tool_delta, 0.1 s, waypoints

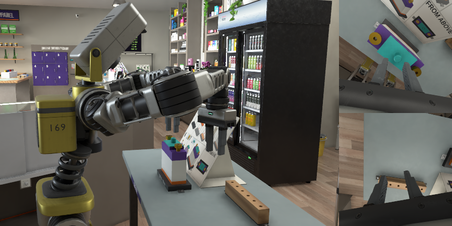R 136 257 937, 0 100 0, -60 0 80, 37. L 13 266 1260, 0 100 0, 68 0 -73, 32. Base. Camera 479, 0 16 99, 100 -1 0

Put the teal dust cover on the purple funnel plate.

R500501500500500500501 L498447467500500500500 B500500500
